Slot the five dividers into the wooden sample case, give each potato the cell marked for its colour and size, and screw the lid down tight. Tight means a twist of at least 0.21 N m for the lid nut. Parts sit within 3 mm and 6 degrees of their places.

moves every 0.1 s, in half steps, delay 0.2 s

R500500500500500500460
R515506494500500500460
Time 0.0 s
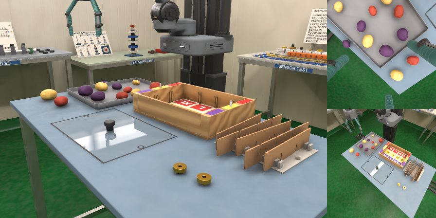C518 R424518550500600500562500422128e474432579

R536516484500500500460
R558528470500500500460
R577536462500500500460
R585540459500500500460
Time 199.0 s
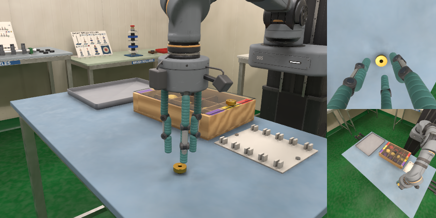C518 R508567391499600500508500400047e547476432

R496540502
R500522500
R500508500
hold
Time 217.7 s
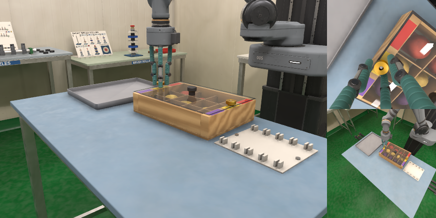C518 R496558511500600500585500553037e535440504

R500500500500562500500
R500500500500586500500
R500500500500604498500
R500500500500614498500
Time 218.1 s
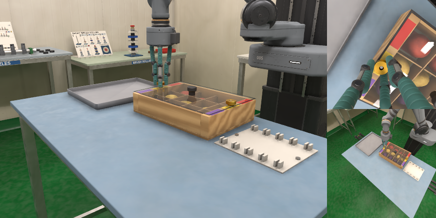C518 R496558511500600500592500539028e535440504

R500500500500618500500
R500500500500620500500
R500500500500620500500
R500500500500622500500
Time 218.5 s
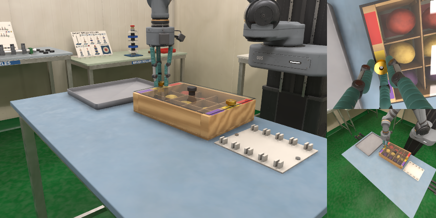C518 R496558511500600500591500460027e536441503

R500500500500620500500
R500500500500620500500
R500500500500620500500e511508491
R500500500500620500500
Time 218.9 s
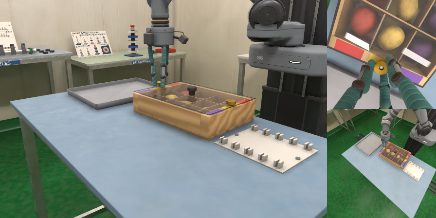C518 R496558511500600500525500403027e537442501

R500500500500620500500
R500500500500620500500
R500500500500620500500
R500500500500620500500
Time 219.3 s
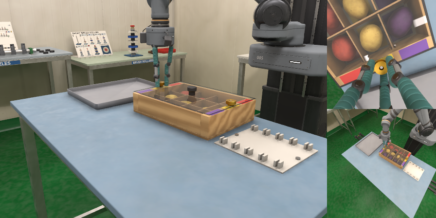C518 R496558511500600500440500420027e538444500

R500500500500622500500
R500500500500620500500
R500500500498620500500
R500500500498620500500
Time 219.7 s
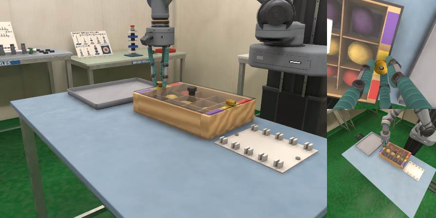C518 R496558511500600500400500497027e539445499

R500500500500620500500
R500500500500620500500
R500500500500612500500
R500500500500596500500
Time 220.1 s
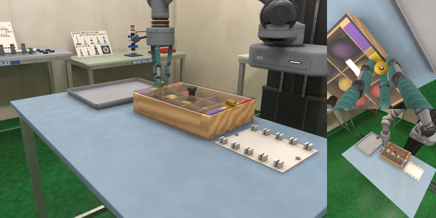C518 R496558511500600500435500576027e540446499

R500500500500572500500
R500500500500550500500
R500500500500526500500
hold
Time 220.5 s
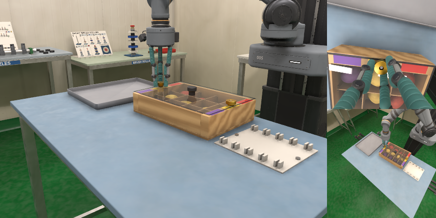C518 R496558511500600500500500600027e541447498

hold
R500500500500484500515
R500500500500462500509
R500500500500436500500
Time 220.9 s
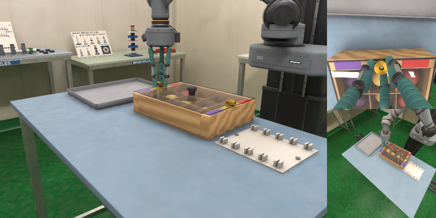C518 R496558511500600500512500599027e541447498

R500500500500414500500e500500500
R500500500500396500500
R502500500500386500500
R500500500500382500500
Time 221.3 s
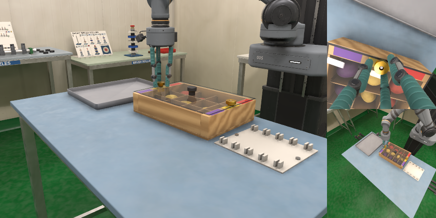C518 R496558511500600500468500595037e541447498

R498500502500380500500
R500500500500378500500
R500500500500380500500
R500500500500380500500
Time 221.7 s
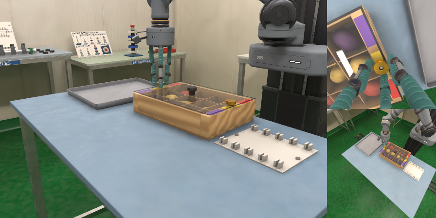C518 R496558512500600500407500537037e540446499

R500500500498380500500
R500500500498380500500
R500500500500380500500
R500500500500380500500
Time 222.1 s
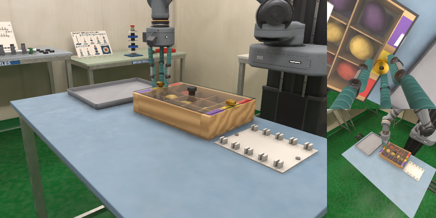C518 R496558511500600500414500450037e539444500

R500500500500380500500
R500500500500380500500
R500500500500380500500e500496502
R500500500500380500500
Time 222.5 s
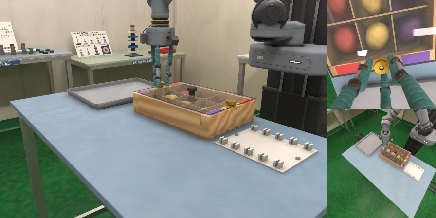C518 R496558511500600500485500401037e537443501

R500500500500380500500
R500500500500380500500
R500500500500380500500
R500500500500380500500
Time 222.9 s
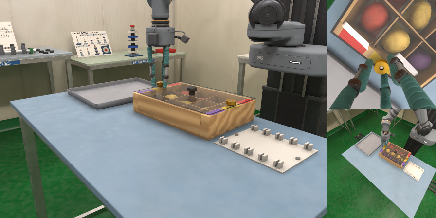C518 R496558511500600500568500427037e537442502

R500500500500382500500
R500500500500390500500
R500500500500402500500
R500500500500426500500
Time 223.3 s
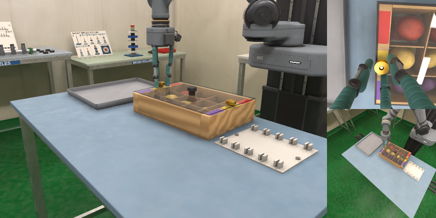C518 R496558511500600500600500507037e535440503

R500500500500454500463
R500500500500492500500
R500500500500528500500
R500500500500562500500
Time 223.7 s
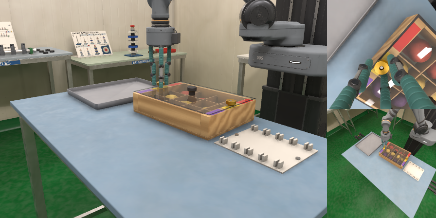C518 R496558511500600500581500559035e535439505

R500500500500586500500
R500500500500604500500e507510489
R500500500500616500500
R500500500500620500500
